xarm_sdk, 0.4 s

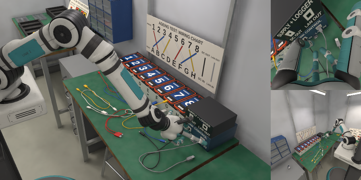R 646 -394 98, 71 -2 -71, -71 3 -71, 23, tips 0 -20 146, 112 -36 130, 12 16 146, -12 15 146, -113 -37 129. Base. Camera 75 -950 861, 42 71 -57, 85 -52 -1
arm.set_servo_cartesian([645.7, -393.7, 98.0, -134.9, 0.2, -91.8])
arm.set_gripper_position(125)
arm.move_thumb(0.0, -19.9, 146.4)
arm.move_index(111.6, -36.1, 130.4)
arm.move_middle(11.9, 15.5, 146.3)
arm.move_ring(-11.9, 15.4, 146.1)
arm.move_little(-112.8, -37.0, 129.1)
base.move(0.0, 0.0, 0.0)

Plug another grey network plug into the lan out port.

arm.set_servo_cartesian([630.6, -449.8, 66.2, -139.2, 0.1, -94.1])
arm.set_gripper_position(177)
arm.move_thumb(0.0, -24.0, 146.5)
arm.move_index(113.6, -36.6, 128.3)
arm.move_middle(14.3, 20.2, 146.4)
arm.move_ring(-14.2, 20.0, 146.2)
arm.move_little(-112.4, -36.7, 129.1)
base.move(0.1, 0.0, 0.0)
